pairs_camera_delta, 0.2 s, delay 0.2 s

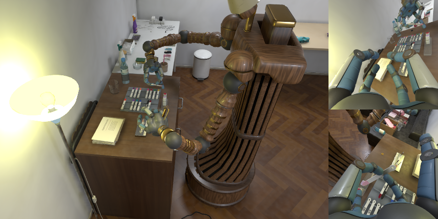R -61 -168 1677, 18 97 -16, -89 23 39, 8, tips 0 -13 163, 127 0 172, 0 15 163, -126 0 171. L -104 25 1366, -53 -43 73, 80 -54 26, 39, tips 0 29 179, 30 0 179, 0 -30 179, -29 0 179. Base. Camera 2062, 0 -74 -67

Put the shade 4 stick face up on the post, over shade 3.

R: position x=+12 y=-27 z=-19 rotation rx=-16.7 ry=+0.6 rz=+5.6 grip=-8 thumb thumb_x=+0 thumb_y=+3 thumb_z=-2 index index_x=+0 index_y=+0 index_z=+0 middle middle_x=+0 middle_y=-3 middle_z=-2 ring ring_x=+0 ring_y=+0 ring_z=+0 | L: position x=+30 y=-47 z=+67 rotation rx=+4.9 ry=+16.7 rz=+0.5 grip=-1 thumb thumb_x=+0 thumb_y=+0 thumb_z=+1 index index_x=-1 index_y=+0 index_z=+0 middle middle_x=+0 middle_y=+1 middle_z=+0 ring ring_x=+0 ring_y=+0 ring_z=+0 | base forward=+0 left=+0 turn_left=+0.0
